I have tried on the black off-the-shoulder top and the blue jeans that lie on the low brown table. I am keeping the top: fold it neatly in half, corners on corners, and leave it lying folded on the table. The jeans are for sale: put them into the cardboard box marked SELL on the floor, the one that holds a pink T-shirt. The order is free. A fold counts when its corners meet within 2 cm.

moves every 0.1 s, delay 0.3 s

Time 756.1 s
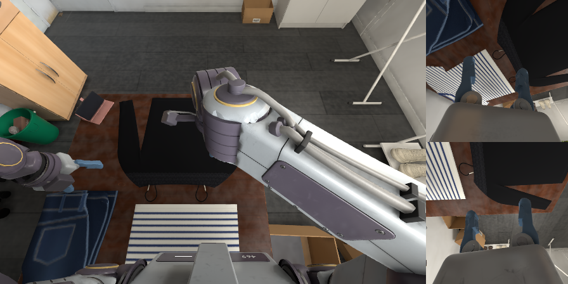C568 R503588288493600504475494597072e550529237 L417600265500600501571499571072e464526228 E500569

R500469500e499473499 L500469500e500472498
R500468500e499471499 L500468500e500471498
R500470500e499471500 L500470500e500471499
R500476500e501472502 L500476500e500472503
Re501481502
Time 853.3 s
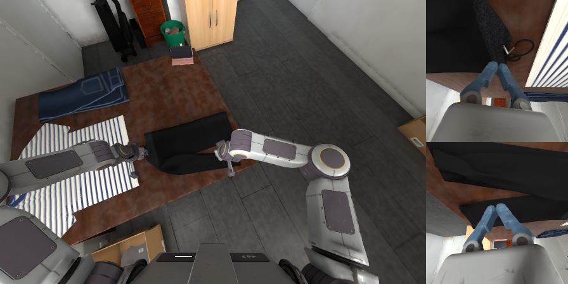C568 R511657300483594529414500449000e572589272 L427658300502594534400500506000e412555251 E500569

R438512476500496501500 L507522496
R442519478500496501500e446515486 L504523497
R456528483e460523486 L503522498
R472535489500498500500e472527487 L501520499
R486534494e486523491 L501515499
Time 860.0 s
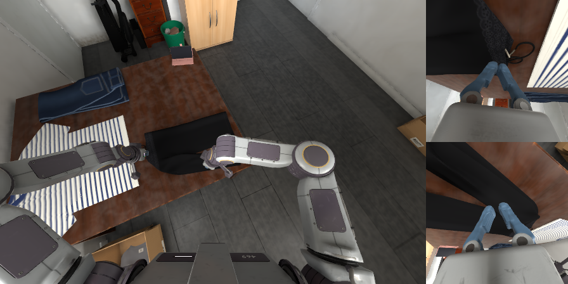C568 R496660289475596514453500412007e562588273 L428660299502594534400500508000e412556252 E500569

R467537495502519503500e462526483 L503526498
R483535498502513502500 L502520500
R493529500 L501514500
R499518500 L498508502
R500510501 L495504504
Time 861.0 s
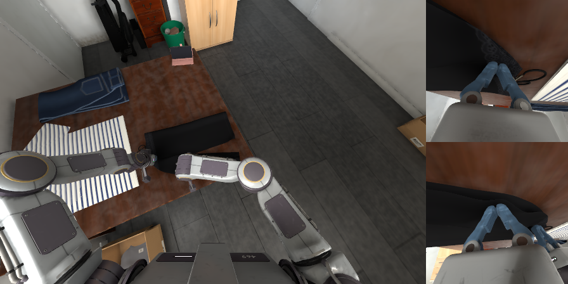C568 R470675285479594527423500436000e533599265 L431674298503594534400500508000e414567259 E500569

L492500506
L494500505
hold
hold
hold
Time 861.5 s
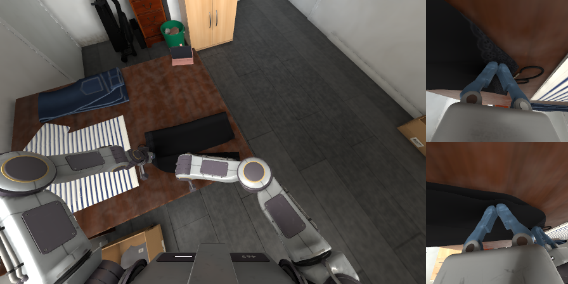C568 R470675285479594527423501436000e533599265 L428674301503594534400500508000e413568259 E500569

hold
L498500503
L496501505
L494501507
R501502500 L493500508
R501495500 L495498506
R501484500500499500500 L497495504
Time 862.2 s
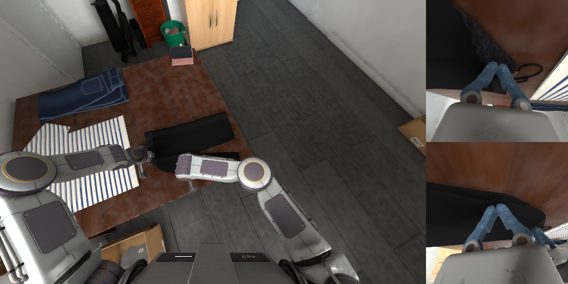C568 R470675285479594527423501436000e533599265 L427674302503594534400500508000e413568259 E500569

R505468501 L499489502
R511454503500498500500 L500484501
R526451505e530475514 L500481500
R541456507e543471516 L499480500500499500500
R556468509500499500500e556475516 L498480500
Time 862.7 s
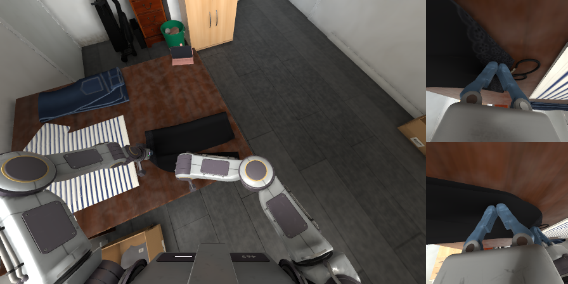C568 R471670285478594527423500436000e535597266 L425673304503594534400500508000e413567259 E500569

R565480510500498500500 L497479501
R570489510 L494479502
R571493511499498499500 L492480503
R572494511 L489482504
R572495511499498499500e570495488 L487483505
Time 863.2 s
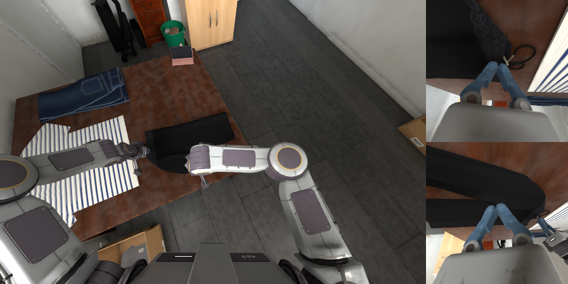C568 R486655288477594527425500434000e552586272 L424665304502594534400500507000e413561255 E500569

R573495510e570498482 L485485506
R572496510e568499476 L484486506
R572496510499499500500e564498471 L483488506
R572496510499498500500e561499466 L482489506
R572495510e555499463 L482489507
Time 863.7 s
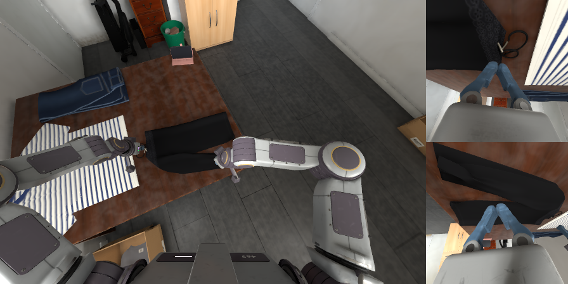C568 R514652292477594526426500433000e580583270 L420657306503594534400500507000e411557252 E500569

R571495510500498500500 L482490507
R565495509 L483491506
R556496508 L486491505
R543497506500499500500 L489493504
R530498505 L492496503
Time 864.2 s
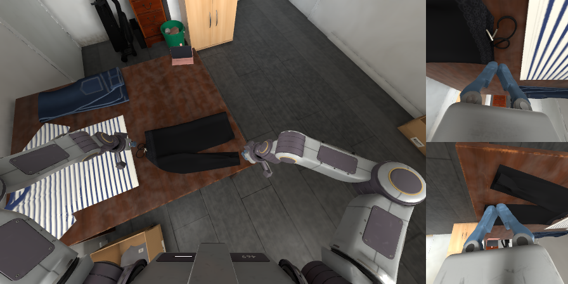C568 R543649296476594525428500431000e603582257 L413652309503594534400500507000e409555249 E500569

R518499503500499500500 L494498502
L497499501
hold
hold
hold
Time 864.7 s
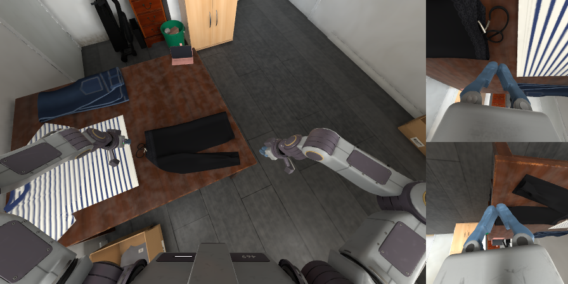C568 R560648299475594524429499430000e612582247 L409650310502594534400500507000e409555248 E500569

R494502499500493498510
R486504497499485497515
R475507496499479496500
R467509495499476496522
R462510494499475496500e476503525
R461512493499475497518
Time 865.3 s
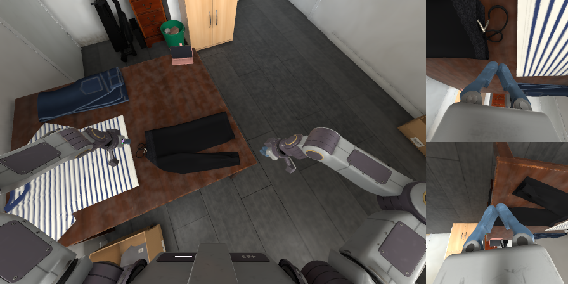C568 R559649299475594522433500425000e611581248 L409649310502594534400500507000e409554248 E500569

R462515493498476498500
R463518494499476498506
R468524495499475499500
R473529495499475499500
R481533496499475500500
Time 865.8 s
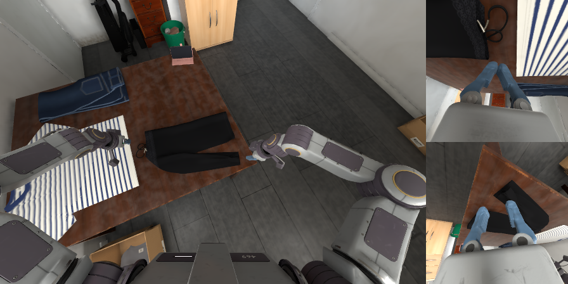C568 R545653296474596512462502408030e602582258 L409650310502594534400500507000e409555248 E500569

R488534496499476500500
R494532498500480500500
R497528499500485500500e489516505
R499521500
R500515499500496500500
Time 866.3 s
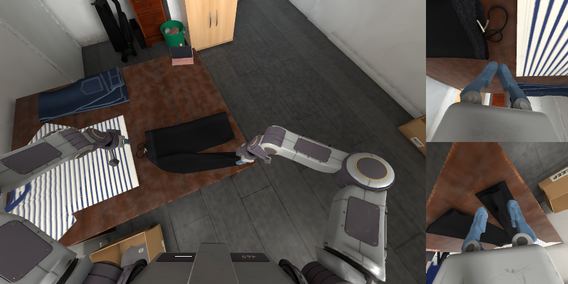C568 R535665295473596501495500400036e592587265 L409650310502594534400500507000e409555248 E500569

R501509499
hold
hold
R500501500500500500490
hold
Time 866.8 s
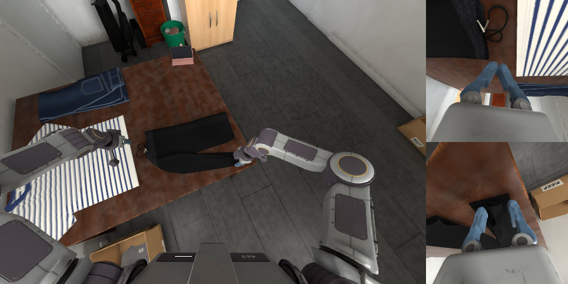C568 R534673294473596497508500400036e589592266 L409650310502594534400500507000e409555248 E500569

hold
hold
hold
hold
hold
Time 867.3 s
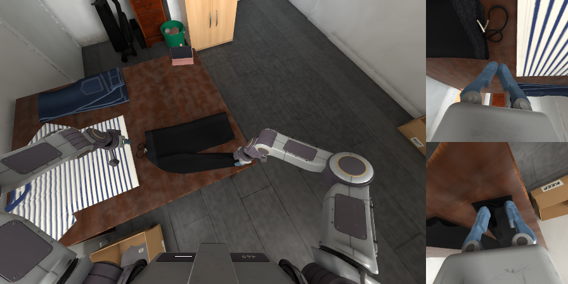C568 R534674294473596498509500400026e589592266 L409650310502594534400500507000e409555248 E500569

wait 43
R500500500500500500490
hold
hold
hold
hold
hold
hold
hold
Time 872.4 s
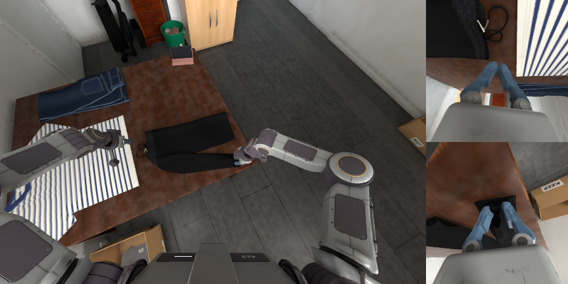C568 R534674294473596498509500400016e589592266 L409650310502594534400500507000e409555248 E500569

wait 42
R500500500500500500492
hold
hold
hold
R500500500500500500495
hold
hold
hold
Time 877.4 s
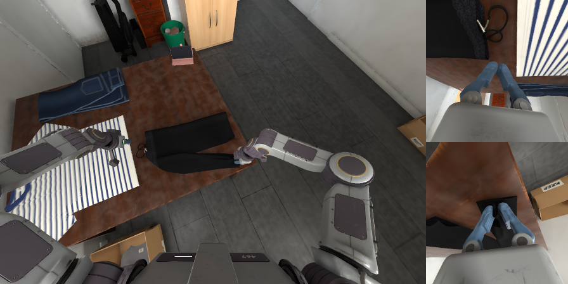C568 R534674294473596498509500400005e589592266 L409650310502594534400500507000e409555248 E500569

hold
hold
hold
hold
hold
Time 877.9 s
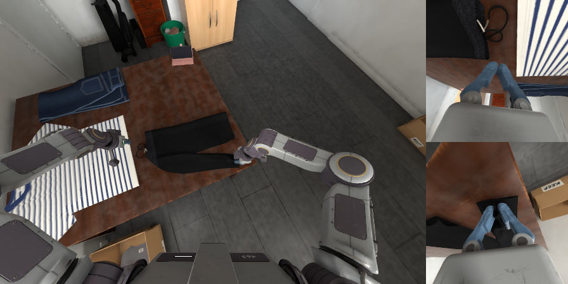C568 R534673294473596498509500400003e589592266 L409650310502594534400500507000e409555248 E500569

hold
hold
hold
R499496500
R498491499
R497484499500500499500
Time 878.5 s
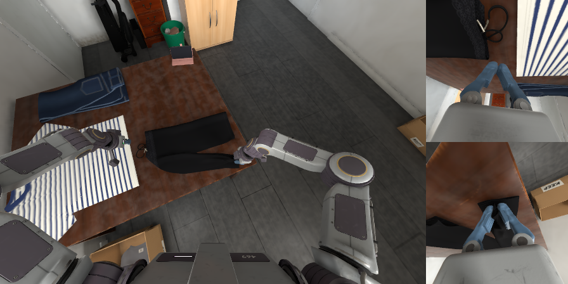C568 R534673294473596498509500400003e589592266 L409650310502594534400500507000e409555248 E500569

R495478499
R494474499
R494473499500500499500
R495475499
R496479499
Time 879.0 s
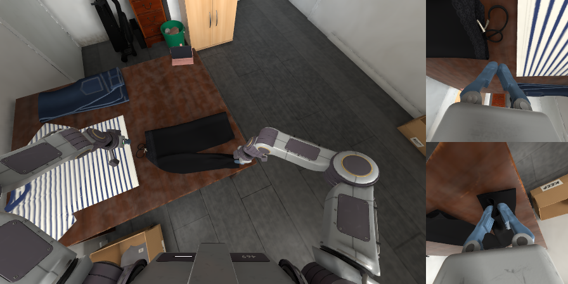C568 R533668294474597498509500400003e589589266 L409650310502594534400500507000e409555248 E500569

R497483499500499499500
R497488500
R498493500
hold
hold
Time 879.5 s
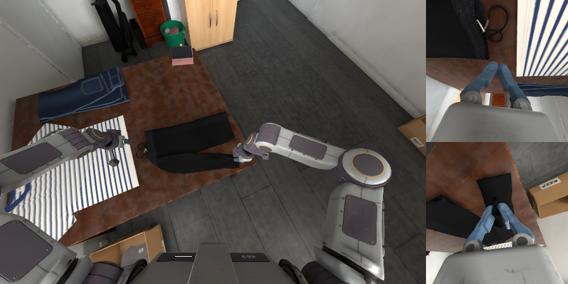C568 R531660294475597498509500400003e589584266 L409650310502594534400500507000e409555248 E500569

hold
hold
hold
hold
hold
hold
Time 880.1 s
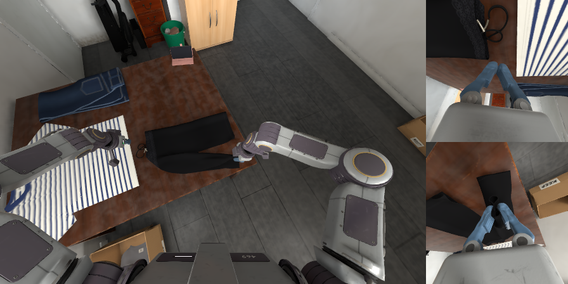C568 R531658294475597498509500400003e588582266 L409650310502594534400500507000e409555248 E500569

hold
hold
hold
hold
hold
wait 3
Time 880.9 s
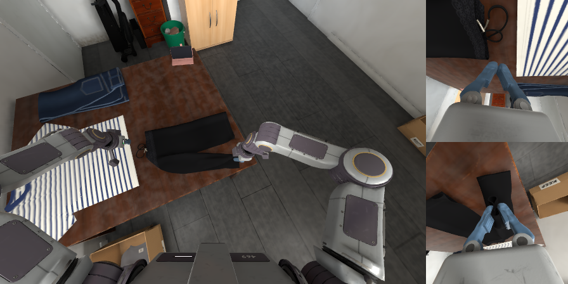C568 R531658294475597498509500400003e589582266 L409650310502594534400500507000e409555248 E500569

hold
hold
hold
hold
hold
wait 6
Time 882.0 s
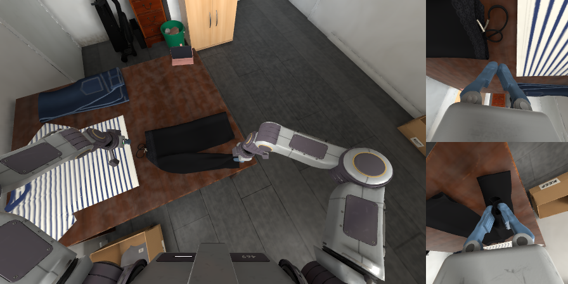C568 R531658294475597498509500400003e588582266 L409650310502594534400500507000e409555248 E500569

hold
hold
hold
hold
hold
hold
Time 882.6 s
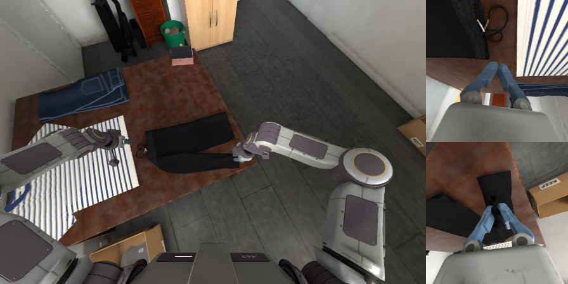C568 R531658294475597498509500400003e589582266 L409650310502594534400500507000e409555248 E500569

hold
hold
hold
hold
hold
hold
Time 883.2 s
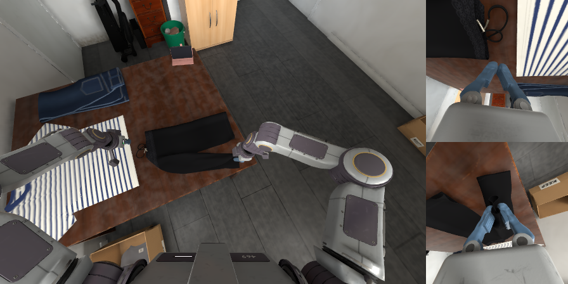C568 R531658294475597498509500400003e589582266 L409650310502594534400500507000e409555248 E500569

hold
hold
hold
hold
hold
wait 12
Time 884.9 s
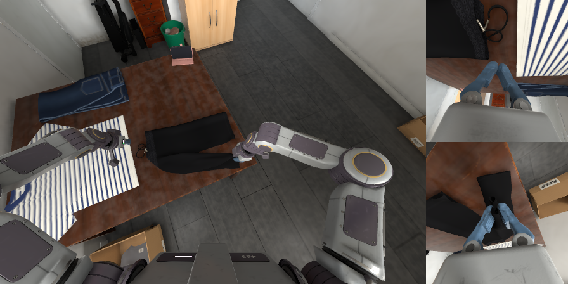C568 R531658294475597498509500400003e588582266 L409650310502594534400500507000e409555248 E500569

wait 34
R500500501501501499500
R501504504506503498500
R502509508513505497500
R503515512519506497500e508511497
R505518515522507497500
R505520515523508497500
R505521512523508497500
R505520504520507498500
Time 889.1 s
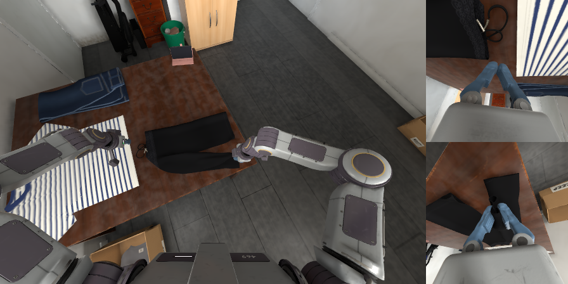C568 R531661296479597512505513401003e589583266 L409650310502594534400500507000e409555248 E500569

R504519497516505498500
R504515493511503499500
R503511493506502499513
R502506495
hold
